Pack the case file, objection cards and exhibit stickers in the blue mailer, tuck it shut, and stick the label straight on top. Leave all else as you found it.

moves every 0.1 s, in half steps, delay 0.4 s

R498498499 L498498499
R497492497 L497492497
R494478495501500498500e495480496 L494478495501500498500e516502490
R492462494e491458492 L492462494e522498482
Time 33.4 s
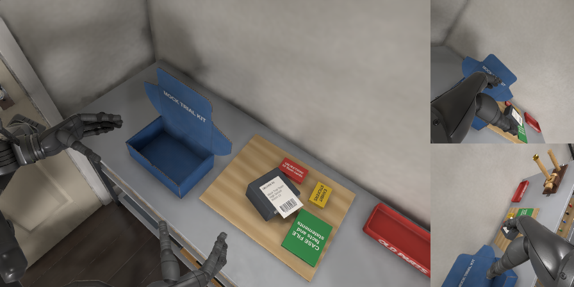C554 R496629295507514599596527490096t515488623i521606624m504606625r487607622l472604602e477630175 L443629350598513482482498402096t515512623i521394624m504394625r487393622l472396602e360674384

R492450494501500498500e488440493 L492450494501500498500e517488475
R494446495e487434497 L495446496e516480474
R496440499e485432496 L497442500e516474474
R499452502500500500500e488438498 L499452502e506478477
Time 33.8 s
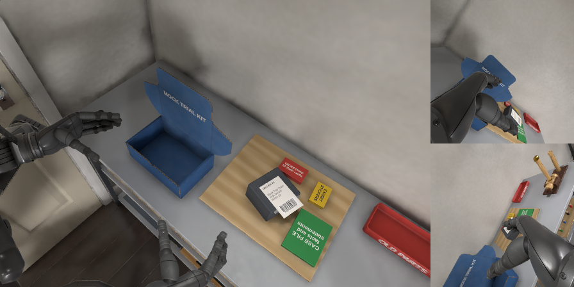C554 R495623294507513599596526490096t515488623i521606624m504606625r487607622l472604602e476626174 L442623349598512482482499402096t515512623i521394624m504394625r487393622l472396602e363673382

R499460502e491442498 L499460502e499480479
R500460500e493444497 L498460499e499478479
R498456499e491442498 L498456499e500476477
R498454499e493442499 L497456500e503476477
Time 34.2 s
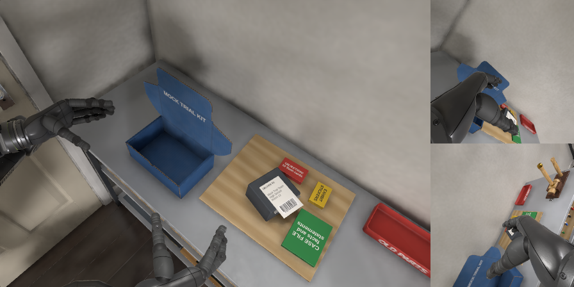C554 R495613294507512599596526490096t515488623i521606624m504606625r487607622l472604602e473612173 L442613349598512482482499402096t515512623i521394624m504394625r487393622l472396602e366667377

R497456500e494444501 L499458502e502476478
R499458502e496446502 L499458502e502476478
R499462502e497448500 L500462500e503478477
R500460503e496448502 L500460503e509478474
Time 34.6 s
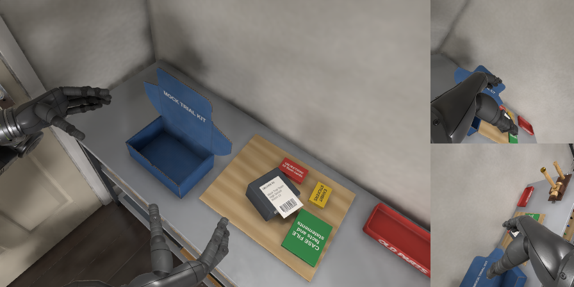C554 R495603294507512599596526490096t515488623i521606624m504606625r487607622l472604602e472599172 L442603349598512482482499402096t515512623i521394624m504394625r487393622l472396602e366662372

R500462503499500502500e497450503 L500462503e513482472
R500468503e502454504 L500470503499500502500e513488472
R500480503e505464504 L500482503e513498472
R500494503e506486502 L500496503e515510479
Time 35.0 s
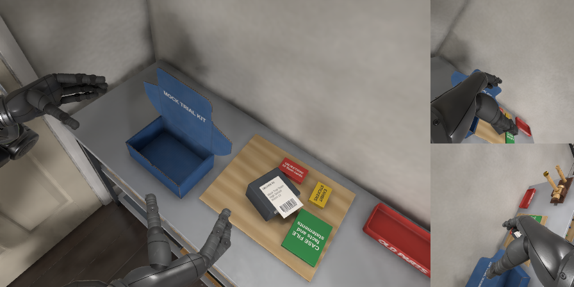C554 R495595294507512599596526490096t515488623i521606624m504606625r487607622l472604602e471588173 L443595349598512482482499402096t515512623i521394624m504394625r487393622l472396602e367657367

L500500503
hold
hold
hold
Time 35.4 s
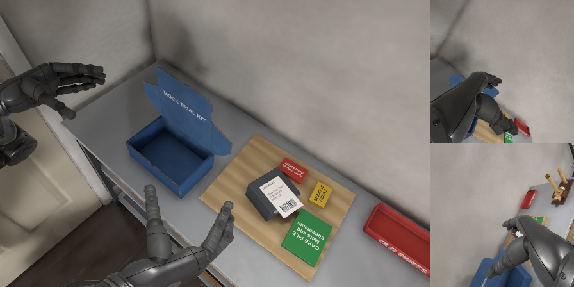C554 R496592295506513599596527490096t515488623i521606624m504606625r487607622l472604602e472581173 L443593350597513481482499402096t515512623i521394624m504394625r487393622l472396602e370657361

hold
R497498497500500503500
R498500496502500507500
R499502494506498515500e499508489
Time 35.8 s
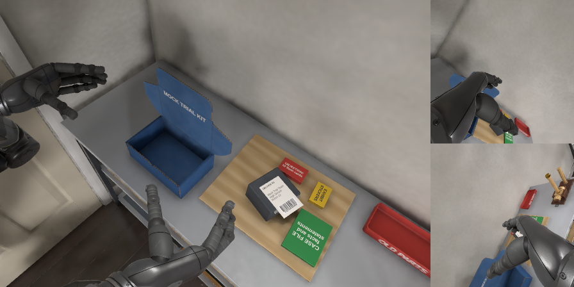C554 R496592295506513599596527490096t515488623i521606624m504606625r487607622l472604602e472581174 L443592350597513482482499402096t515512623i521394624m504394625r487393622l472396602e370657361

R498504493510496523500e497510485
R496502489514496530500e498516480
R494502488521496538500e499520476
R493500487525494546500e497526472
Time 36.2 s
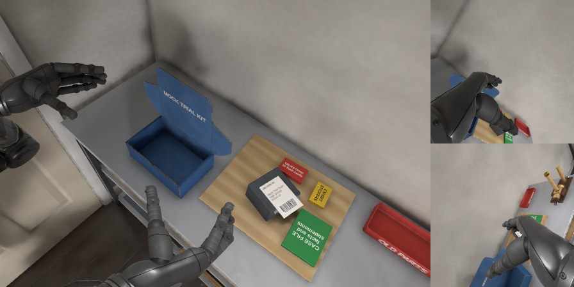C554 R496593294505511599594533491096t515488623i521606624m504606625r487607622l472604602e472582172 L443592350597513482482499402096t515512623i521394624m504394625r487393622l472396602e370657361

R490496487528492551500e497530472
R490490487533490558500e498536470
R489482486539488566500e501540470
R490472484544488569500e503544471
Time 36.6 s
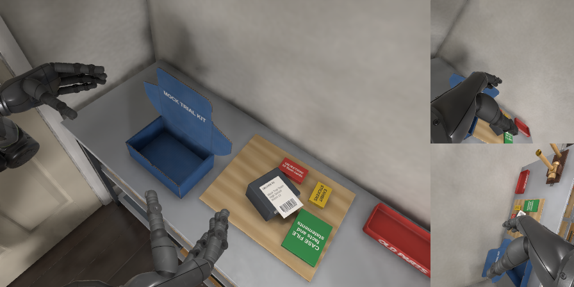C554 R495593291500495600579562503096t515488623i521606624m504606625r487607622l472604602e471587167 L443592350597513482482499402096t515512623i521394624m504394625r487393622l472396602e370657361

R491462482550488574500e504548473
R496454479557486579500e509556476
R506446477561484583500e511556480
R518442471564484586500e514560486
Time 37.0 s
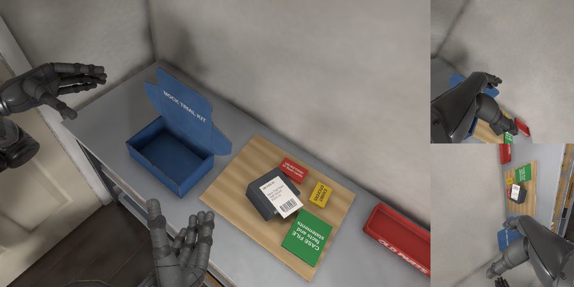C554 R493588288502465594539586532096t515488623i521606624m504606625r487607622l472604602e471595161 L443592350597513482482499402096t515512623i521394624m504394625r487393622l472396602e370657361

R531442466566484590500e519564492
R542446462568484594500
R554456462567484595500
R565472468564484596500e528558513
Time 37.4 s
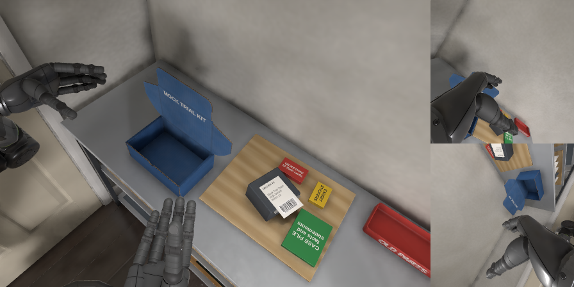C554 R496577282521437574489574566096t515488623i521606624m504606625r487607622l472604602e473606157 L443592350597513482482499402096t515512623i521394624m504394625r487393622l472396602e370657361

R574490472561484596500e532558521
R579510482557486598500e531550525
R576528492553488597500e533538529
R569548507545488596500e532534534
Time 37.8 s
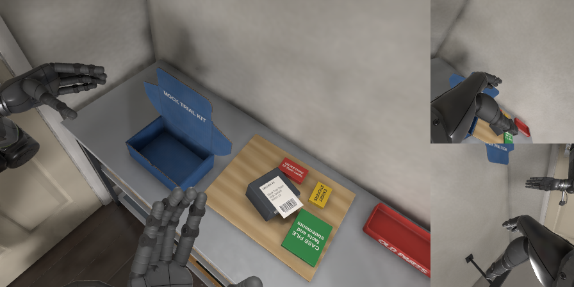C554 R509568273562437546447510584096t515488623i521606624m504606625r487607622l472604602e478619157 L443592350597513482482499402096t515512623i521394624m504394625r487393622l472396602e370657361

R559564520540490594500e534530538
R546576532531490592500e531522541 Le498500499
R530584542523492589500e531514541
R511584547515494579500e528508541
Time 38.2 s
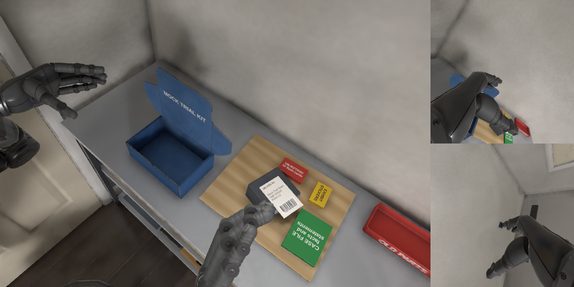C554 R529577271592485537463436567096t515488623i521606624m504606625r487607622l472604602e485628164 L443592350597513482482499402096t515512623i521394624m504394625r487393622l472396602e370657361

R495586550509494574500e526504541
R483582546503496569500e522498539
R473578543498496563500e520494539
R467570538494498555500e518492535
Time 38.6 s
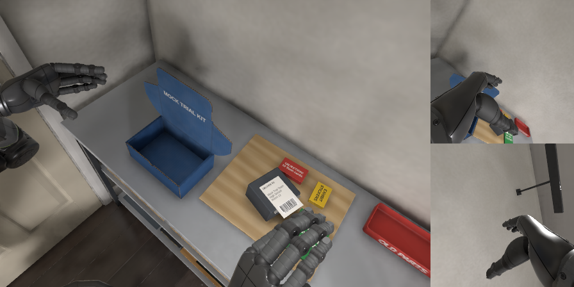C554 R535598280583536543508416554096t515488623i521606624m504606625r487607622l472604602e491632173 L443592350597513482482499402096t515512623i521394624m504394625r487393622l472396602e370657361

R464562532491498549500e516492531
R463552524490500541500e513492529
R465542518489500532500e510488523
R466534513490500528500e508488519
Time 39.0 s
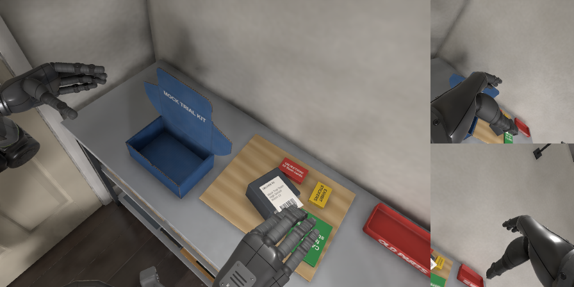C554 R530614288561566544539426555096t515488623i521606624m504606625r487607622l472604602e495631181 L443592350597513482482499402096t515512623i521394624m504394625r487393622l472396602e370657361

R472526509491500521500e506490515
R479518506493500515500
R487510503495500509500
hold
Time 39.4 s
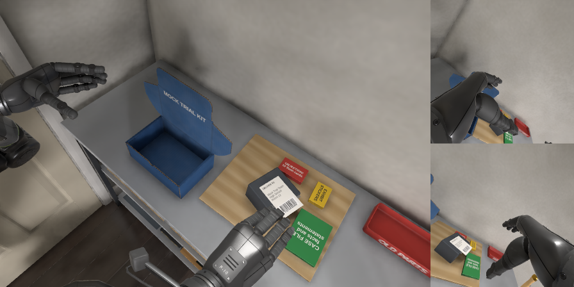C554 R521626293540584538558445560096t515488623i521606624m504606625r487607622l472604602e498628186 L443592350597513482482499402096t515512623i521394624m504394625r487393622l472396602e370657361

hold
R496496499
hold
hold
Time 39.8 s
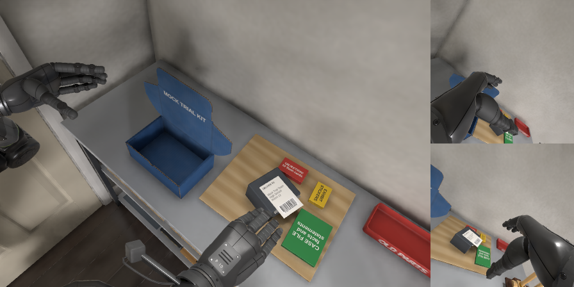C554 R519628293535587535561450562096t515488623i521606624m504606625r487607622l472604602e498628188 L443592350597513482482499402096t515512623i521394624m504394625r487393622l472396602e370657361

hold
R496496502
R494494501
hold
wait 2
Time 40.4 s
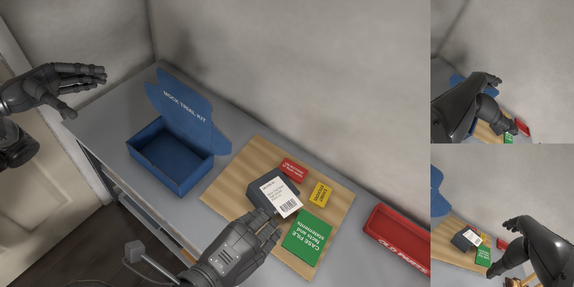C554 R519628293535587535561450562096t515488623i521606624m504606625r487607622l472604602e498628188 L443592350597513482482499402096t515512623i521394624m504394625r487393622l472396602e370657361

hold
B504497503
B512491510
B522483518
B532477524
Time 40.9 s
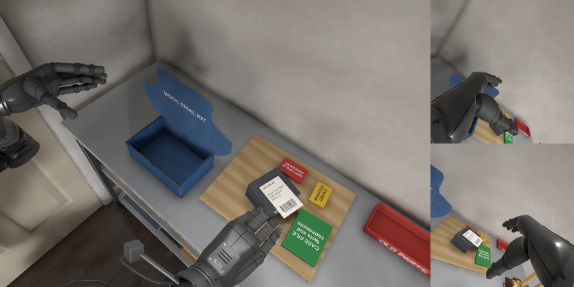C554 R519628293535587535561450562096t515488623i521606624m504606625r487607622l472604602e498628188 L443592350597513482482499402096t515512623i521394624m504394625r487393622l472396602e370657361

B540472530
B546467535
B550464538
B551464540
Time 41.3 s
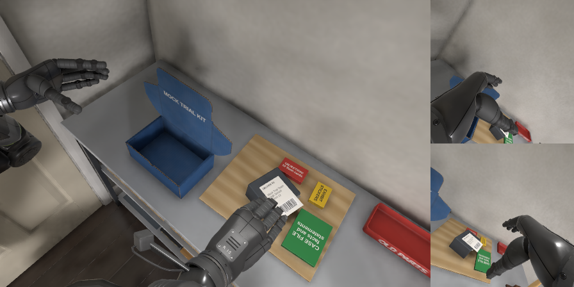C554 R526627302534586537557450565096t515488623i521606624m504606625r487607622l472604602e512628196 L448592355598512486487499401096t515512623i521394624m504394625r487393622l472396602e375657363

B550464539
B548466537
B543470533
B536474528
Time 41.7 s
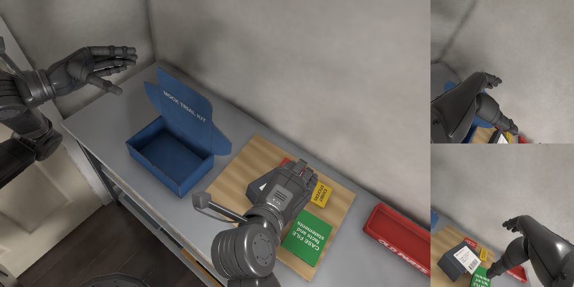C554 R548628329528587541549450572096t515488623i521606624m504606625r487607622l472604602e542628219 L463592371599513499499499400096t515512623i521394624m504394625r487393622l472396602e388657369

B528480522
B518487515
B508494506
hold
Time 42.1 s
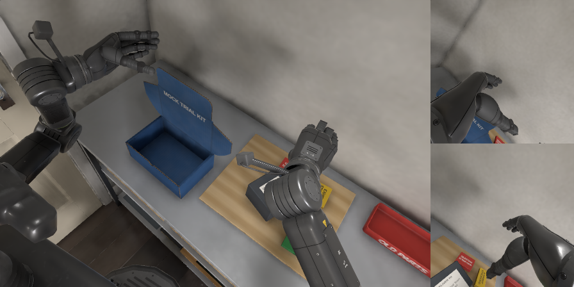C554 R560628351524587543542451576096t515488623i521606624m504606625r487607622l472604602e567628242 L472593385599513509509498400096t515512623i521394624m504394625r487393622l472396602e398657375

hold
hold
hold
hold
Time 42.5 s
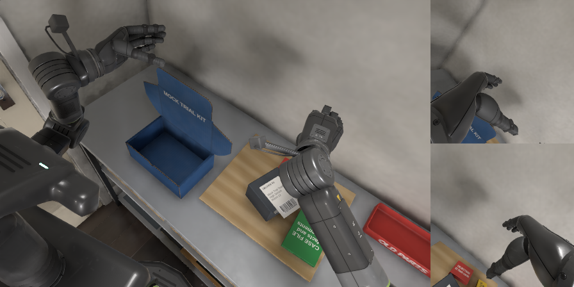C554 R561627354523587544540450577096t515488623i521606624m504606625r487607622l472604602e573627248 L473592387599512511511499401096t515512623i521394624m504394625r487393622l472396602e400657377

hold
hold
hold
Ri500501500
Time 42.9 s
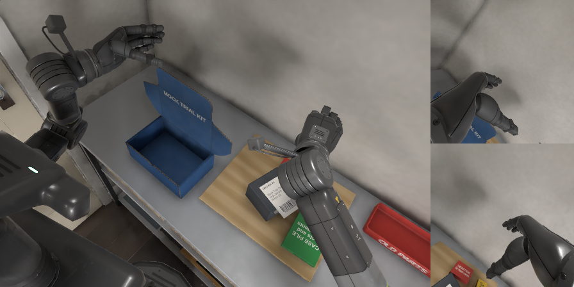C554 R562628354523587544540450577096t515488623i521606624m504606625r487607622l472604602e573628248 L473592387599513510511499401096t515512623i521394624m504394625r487393622l472396602e400657377

Rt500495498i500507497m500503498r500501499
Rt499487494i500515492m500511494r500507496l500503498
Rt498481488i500521486m500517489r500514492l499509493
Rt500481486i500519485m500517487r500516490l498517486
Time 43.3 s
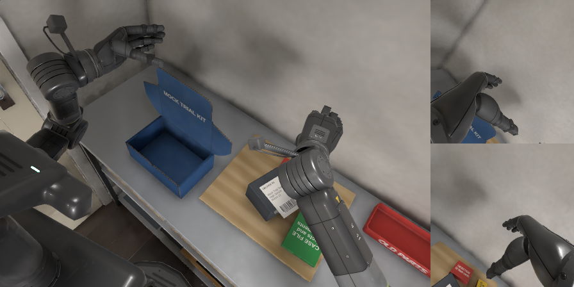C554 R562628354523587544540450577096t515488623i521606624m504606625r487607622l472604602e573628248 L473592387599513510511499401096t515512623i521394624m504394625r487393622l472396602e400657377

Rt500488489m500510491r500516488l498518483
Rt501494494m500509493l498513487
R498498499t501498497m500505496r500507494
Rr500503497l499503496
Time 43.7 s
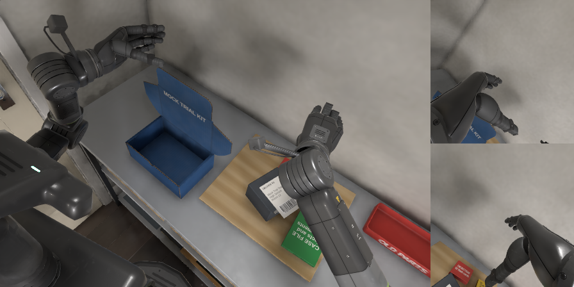C554 R562628354523587544540450577096t514467611i521626611m504624613r487622613l471615594e573628248 L473592387599513510511499401096t515512623i521394624m504394625r487393622l472396602e400657377

R500500497498498499500t500504504i500495504m500495504r500494505l502495506 L494502501502500501500t500496501i500504501m500504500r500505500l500503502
R502506491496492499500t500511509i500489509m500489510r500488510l502489511 L488514506506500505500m500505500
R505518484494484498500t500511509i500488509m500489509r500488510l502489511 L479528514512498510500i500505501m500505500r500505500l500503502
R510528475491476498500t500510507i500489508m500489508r500494504l501495505 L470544522520498516500t500493500i500506500m500505500r500505500l500504502
